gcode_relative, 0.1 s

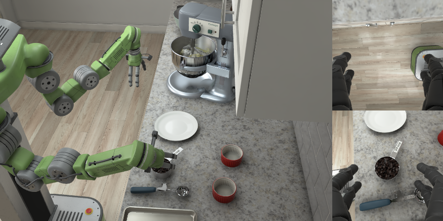R 623 -107 136, 9 62 -78, 99 -14 0, 105, tips 18 -61 147, 18 60 147, -18 60 147, -18 -60 147. L 417 550 32, 3 1 -100, -9 -100 -2, 126, tips 18 74 147, 18 -74 147, -18 -74 147, -18 74 147. Camera 793 -962 1136, -11 74 -66, 99 12 -3

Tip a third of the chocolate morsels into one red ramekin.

T1 G91 G1 X0.8 Y4.5 Z-9.9 A0.0 B0.0 C0.0 S94.6
T1 M100 (index) 0.0 -1.0 0.0
T1 M100 (middle) 0.0 -1.0 0.0
T1 M100 (ring) 0.0 1.0 0.0
